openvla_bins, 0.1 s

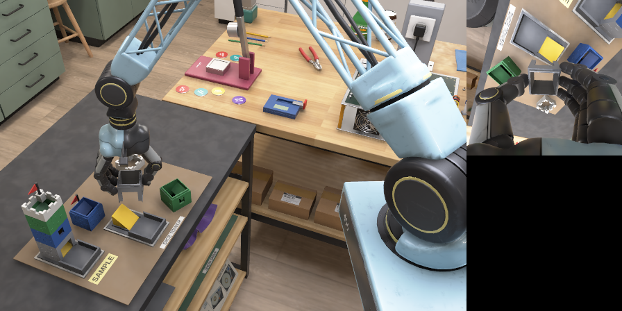R -256 57 1212, -6 75 66, -99 2 -11, 53, tips 0 -40 176, 30 37 178, 0 37 178, -30 37 178. Camera 965, 0 -75 -66

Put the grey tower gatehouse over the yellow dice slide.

126 132 124 127 98 103 64 128 128 128 128 128 128 128 128 128 128 128 128
